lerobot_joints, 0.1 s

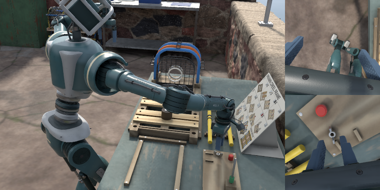R joints 79 75 -99 78 91 -71 72, 430 -533 61, 1 0 -100, -94 -34 0, 29. L joints 115 69 -88 102 -75 113 -128, 400 363 359, 0 -1 -100, 26 -97 1, 110. Torso joints 401. Base. Camera -523 -1183 826, 56 71 -43, 79 -61 2
{"right_j1.pos": 79.5, "right_j2.pos": 75.5, "right_j3.pos": -98.8, "right_j4.pos": 77.8, "right_j5.pos": 91.2, "right_j6.pos": -70.5, "right_j7.pos": 72.3, "right_grip.pos": 27, "left_j1.pos": 115.1, "left_j2.pos": 68.7, "left_j3.pos": -87.7, "left_j4.pos": 101.8, "left_j5.pos": -74.6, "left_j6.pos": 112.9, "left_j7.pos": -128.4, "left_grip.pos": 100, "t1.pos": 400.9, "forward.pos": 0.0, "left.pos": 0.0, "turn_left.pos": 0.0}

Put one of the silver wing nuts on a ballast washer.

{"right_j1.pos": 81.4, "right_j2.pos": 74.5, "right_j3.pos": -103.2, "right_j4.pos": 77.1, "right_j5.pos": 92.4, "right_j6.pos": -68.2, "right_j7.pos": 71.8, "right_grip.pos": 27, "left_j1.pos": 115.1, "left_j2.pos": 68.7, "left_j3.pos": -87.7, "left_j4.pos": 101.7, "left_j5.pos": -74.6, "left_j6.pos": 112.9, "left_j7.pos": -128.4, "left_grip.pos": 100, "t1.pos": 400.9, "forward.pos": 0.1, "left.pos": 0.0, "turn_left.pos": 0.0}
